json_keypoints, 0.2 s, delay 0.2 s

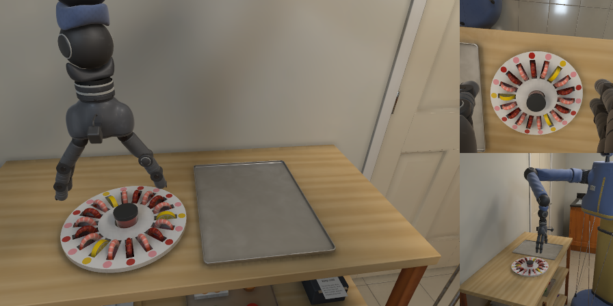R 762 33 208, 0 1 -100, 80 60 0, 152, tips 0 -92 177, 15 91 178, -15 90 178. Base. Camera 343 381 567, 37 -79 -49, -89 -45 3
{"arm": {"points": [762.2, 32.8, 328.3, 693.4, -18.4, 208.0, 831.1, 85.2, 208.6], "thumb": [0.0, -92.1, 176.7], "index": [15.2, 90.7, 177.9], "middle": [-15.2, 90.3, 178.3]}, "base": [0.0, 0.0, 0.000]}

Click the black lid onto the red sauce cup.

{"done": true}
